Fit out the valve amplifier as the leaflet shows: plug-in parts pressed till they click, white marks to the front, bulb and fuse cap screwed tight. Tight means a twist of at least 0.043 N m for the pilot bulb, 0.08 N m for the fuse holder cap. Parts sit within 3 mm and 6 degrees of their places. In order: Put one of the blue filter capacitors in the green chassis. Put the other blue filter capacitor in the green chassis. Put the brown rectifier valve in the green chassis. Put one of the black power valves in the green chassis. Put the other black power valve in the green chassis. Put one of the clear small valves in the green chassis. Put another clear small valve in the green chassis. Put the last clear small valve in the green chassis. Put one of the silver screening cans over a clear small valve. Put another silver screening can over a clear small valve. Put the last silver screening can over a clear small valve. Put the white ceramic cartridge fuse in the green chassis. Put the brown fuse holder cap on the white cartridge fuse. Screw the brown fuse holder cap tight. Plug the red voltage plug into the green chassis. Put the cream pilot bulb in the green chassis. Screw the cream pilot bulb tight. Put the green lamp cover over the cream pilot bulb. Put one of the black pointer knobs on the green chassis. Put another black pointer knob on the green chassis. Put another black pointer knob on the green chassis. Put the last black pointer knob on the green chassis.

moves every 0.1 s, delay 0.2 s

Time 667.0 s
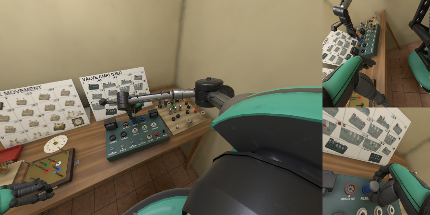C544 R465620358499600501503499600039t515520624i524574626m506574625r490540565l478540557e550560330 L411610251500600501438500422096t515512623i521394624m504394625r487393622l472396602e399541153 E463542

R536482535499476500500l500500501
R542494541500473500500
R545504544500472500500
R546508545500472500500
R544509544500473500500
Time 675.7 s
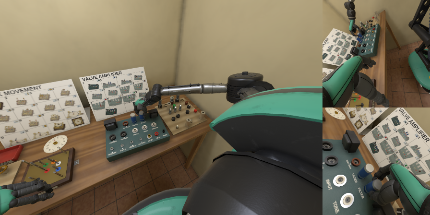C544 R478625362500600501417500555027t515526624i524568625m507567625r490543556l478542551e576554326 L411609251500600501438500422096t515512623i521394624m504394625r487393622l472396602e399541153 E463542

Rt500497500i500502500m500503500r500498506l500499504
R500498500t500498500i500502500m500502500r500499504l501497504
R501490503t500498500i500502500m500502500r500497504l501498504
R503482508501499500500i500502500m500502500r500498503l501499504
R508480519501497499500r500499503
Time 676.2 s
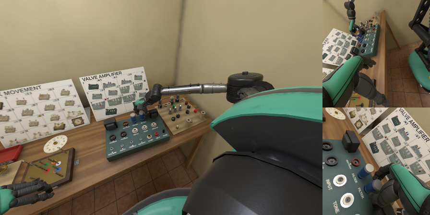C544 R478625362500600500417500555038t515520624i524573625m507573625r490541561l478539556e576554326 L411609251500600501438500422096t515512623i521394624m504394625r487393622l472396602e399541153 E463542

R513483531502495498500
R520490542503494498500r500501501l500500501
R525496548503493498500r500501501
R534500549504491498500e500496501
R541501547504490498500r500501501
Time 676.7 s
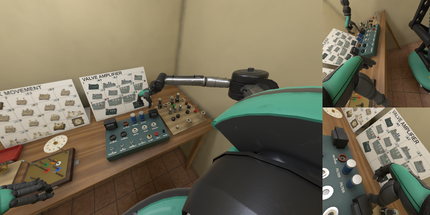C544 R484617377503600504413500549040t515519624i524575625m507575625r490539565l479539559e578551327 L411609251500600501438500422096t515512623i521394624m504394625r487393622l472396602e399541153 E463542

R548501544505491498500
R551502539505491498500
R552501536505491498500
R550502533505491499500
R545504529504492499500
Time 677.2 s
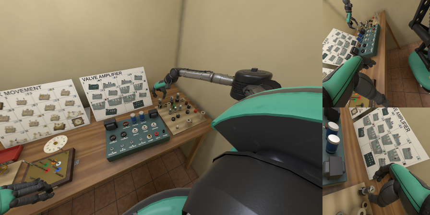C544 R508618400505599511406501534040t515519624i524575625m507575625r490540566l479539560e579551326 L411610251500600501438500422096t515512623i521394624m504394625r487393622l472396602e399541153 E463542

R539507524503494499500
R528512518502496499500
R520515513
R509511507
hold
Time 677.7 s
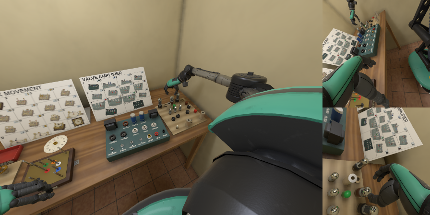C544 R528621413505599516403501523041t515519624i524575625m507575625r490540566l479539560e577554326 L411610251500600501438500422096t515512623i521394624m504394625r487393622l472396602e399541153 E463542

hold
hold
hold
R501503500
R501508500501500500500
R500514500e496502502
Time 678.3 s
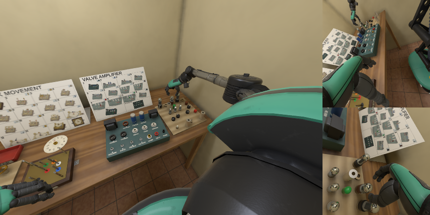C544 R529623414505598517403501523041t515519624i524575625m507575625r490540566l479539560e575556327 L411610251500600501438500422096t515512623i521394624m504394625r487393622l472396602e399541153 E463542

R500518500
R500521501
R500521500
R500513500
hold
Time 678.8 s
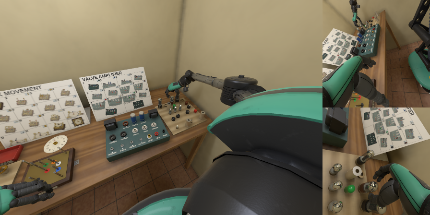C544 R529631414505598517403501523041t515519624i524575625m507575625r490540566l479539560e572558327 L411610251500600501438500422096t515512623i521394624m504394625r487393622l472396602e399541153 E463542

hold
hold
Rt500505500i500494500m500494500
Rt500511500i500489500m500489500
Rt500507499i500496499m500497499r500500499l500500499
Rt500499500i500498500m500499500r499500500l501500500
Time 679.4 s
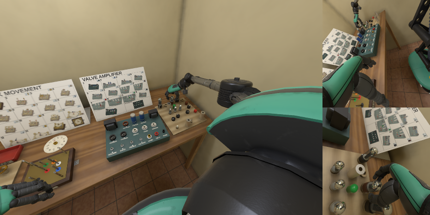C544 R529634414505598518403501523038t515520624i524573626m507573625r490540566l479539560e571560327 L411610251500600501438500422096t515512623i521394624m504394625r487393622l472396602e399541153 E463542

Rt501510498i499494499m499494498r500500499l500500499
Rt502522494i498487497m499488496r500500497l500500498
Rt503532488i498483495m499485494l501500497
Rr500500497
R500495500i498483494m500485494r500500497l501501497
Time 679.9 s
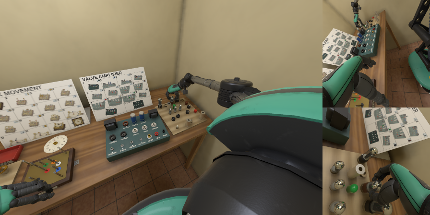C544 R530634414505598518403501523025t515526624i524567625m506566625r490540564l479539558e571560327 L411610251500600501438500422096t515512623i521394624m504394625r487393622l472396602e399541153 E463542

R500488500
R500478500t502528489r500500497l500500498
R499469499500502500500t502526491i497485495m500486495l500500498
R494462495500507500500t502524492i497486496m500488496r500501497l500500498
R486457489500513500500t502523493i498487496l500501498
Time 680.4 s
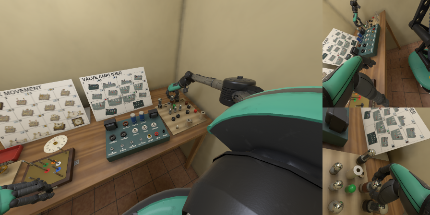C544 R529630414505598518403501523024t515528624i524566625m506566625r490540560l479540554e573557327 L411610251500600501438500422096t515512623i521394624m504394625r487393622l472396602e399541153 E463542

R476460480500518500500t502521494i498488497m499489496
R466468472499521500500t501520494m499490496r499501499l500501499
R459477467499524500500t501518495i498490497m499491497l500501499
R455485464499525500500r499501499
R453491463500525501500r500502499
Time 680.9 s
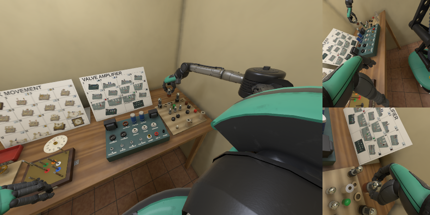C544 R520611407510598516411501546024t515527624i524566626m506566625r490541557l479541552e585547323 L411610251500600501438500422096t515512623i521394624m504394625r487393622l472396602e399541153 E463542

R451492462500526501500t502521494i499489497e482500510
R450491461500527500500t502522493m500490496e471500515
R449490461500528500500i498488497
R449492460500528500500
R449492460500528500500
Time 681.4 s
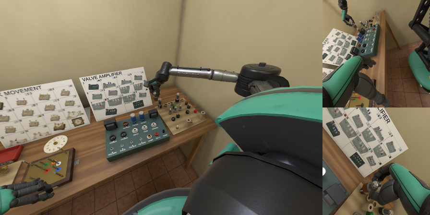C544 R496605387515598511441500581024t515527624i524566625m505566625r490543556l478541551e580546326 L411610251500600501438500422096t515512623i521394624m504394625r487393622l472396602e399541153 E463542

R449492460500527500500
R449492460499527499500
R451497460499527499500e426506499
R455508463499526499500t501521493e430507492
R461520469500523500500e439511487
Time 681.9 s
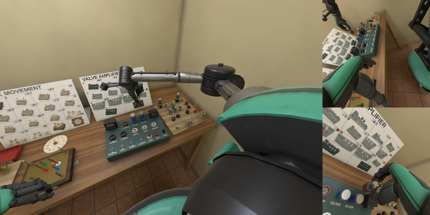C544 R470600367517598504486499599024t515527624i524566626m505566625r490543556l478541551e550550333 L411609251500600501438500422096t515512623i521394624m504394625r487393622l472396602e399541153 E463542

R474531478500517500500
R486535488500511500500
R496532496500506500500
R500525499
R501513500
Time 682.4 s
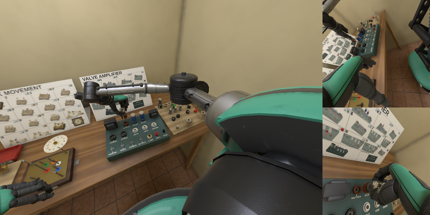C544 R453611353518598497521499598024t515527624i524566626m505566625r490543556l478541551e524557327 L411609251500600501438500422096t515512623i521394624m504394625r487393622l472396602e400541153 E463542

R500504500
R499499500500500500500
hold
hold
R501500500500492501500
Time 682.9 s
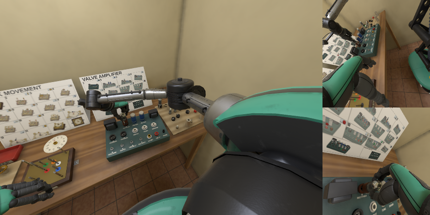C544 R452618352518598497523499597024t515527624i524566626m505566625r490543556l478541551e523560326 L411609251500600501438500422096t515512623i521394624m504394625r487393622l472396602e399541153 E463542

R500501499501484501500
R500502499501480501500
R500503498501481502500e518497506
R501504499501488501500
R500506500
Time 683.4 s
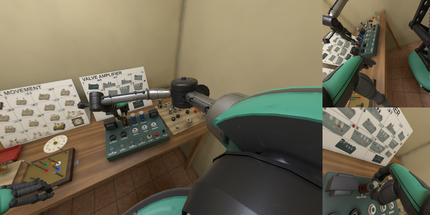C544 R452619352517598501505498600024t515527624i524566626m505566625r490543556l478541551e527559327 L411609251500600501438500422096t515512623i521394624m504394625r487393622l472396602e399541153 E463542

R500510500500499500500
R500511500
R501510499
Rt502522493i498487496
Rt503524493m501489496
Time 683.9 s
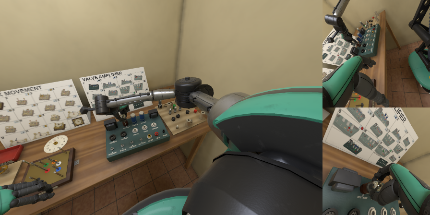C543 R452622353516599504494497600024t514527624i524566626m505565625r490543556l478541551e530560328 L411610251500600501438500422096t515512623i521394624m504394625r487393622l472396602e399541153 E463542

Rt503524492i498487495
R501507500t503525492
R501511500499502500500
R501514500499504500500t503527491i498486496m499488496
R502514500t504529490i498485495m499487495
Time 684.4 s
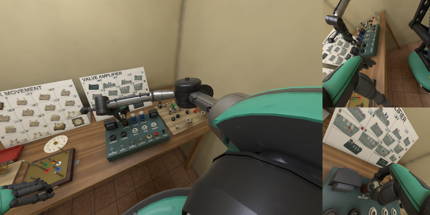C543 R452622353516599504494497600024t514526624i523565625m507565625r490543556l478541551e530560328 L411610251500600501438500422096t515512623i521394624m504394625r487393622l472396602e399541153 E463542

Rm499486495
hold
hold
R501504499
R501499500
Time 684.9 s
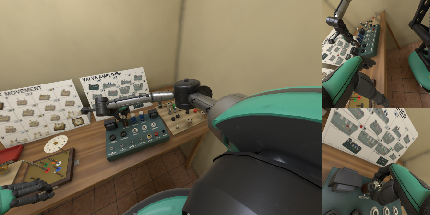C543 R452623353515599504498497600023t513527624i524565625m505565624r490543556l478541551e529561328 L410610251500600501438500422096t515512623i521394624m504394625r487393622l472396602e399541153 E463542

R501498500
Rt504527491i498486496m500487495
Rt504526491i498487496m500488495
Rt503524492i498488496
Rt502518495i498491498m500491497
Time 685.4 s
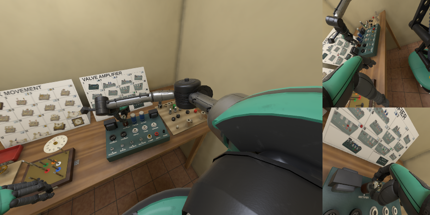C544 R452623352516599503497497600024t514527624i524565625m505565625r490543556l478541551e530561328 L411610251500600501438500422096t515512623i521394624m504394625r487393622l472396602e399541153 E463542

R500500500t501506499i499497499m500497499
Rt500499500i500501500m500501500
R500501499t500499500m500501500
Rt500499500i500502500m500501500
Rt500498500i500502500m500502500
Rt501495500i500505500m500505500r500499501l500499501
Ri500505500m501506500r500500503l501497503
Rm501504500r500499504l501498505
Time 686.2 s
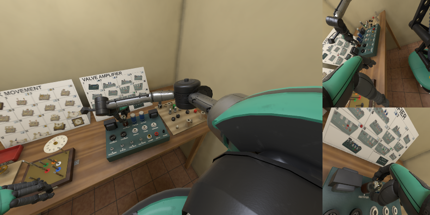C544 R452623352516599503498497600029t513524624i524569625m505568625r490543556l478541551e530561328 L411610251500600501438500422096t515512623i521394624m504394625r487393622l472396602e399541153 E463542

R501493501t501499500m501501500r500498507
R502483502t501500500e502490504
R506473506500501500500r500500503l500500502
R512467511500501501500r500500502
R523470521499501503500l500500502
